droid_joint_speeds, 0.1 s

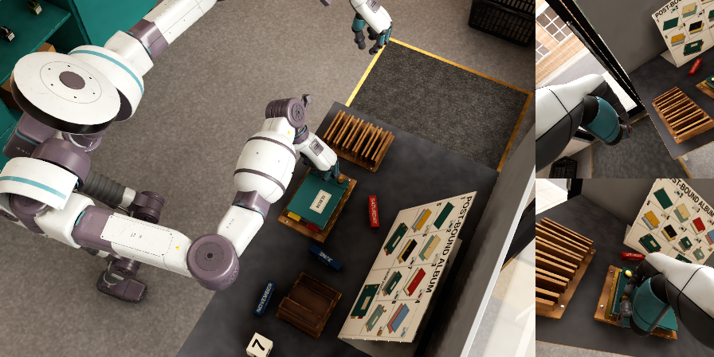R joints 127 9 -85 95 56 -106 104, 759 158 906, -1 2 -100, 91 -42 -2, 3, tips 24 40 133, 27 72 136, 9 54 84. L joints -40 116 104 82 90 -80 5, 820 475 1123, -1 -1 -100, -97 26 0, 2, tips 21 -41 153, 24 -74 155, 9 -54 92. Torso joints 275. Base. Camera 845 -683 2372, -14 47 -87, 97 25 -1

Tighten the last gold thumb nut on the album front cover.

[0.58, -0.43, -0.70, -0.69, 1.28, -0.20, 1.67, 1.00, 0.001, 0.012, -0.006, 0.000, 0.000, 0.000, 0.000, 0.000, 0.000, 0.01, 0.01, 0.00, -0.01, 0.00, -0.01, 0.00, 0.98, 0.000, 0.000, 0.000, 0.000, 0.000, 0.000, 0.000, 0.000, 0.000, -0.007, 0.000, 0.000, 0.00]
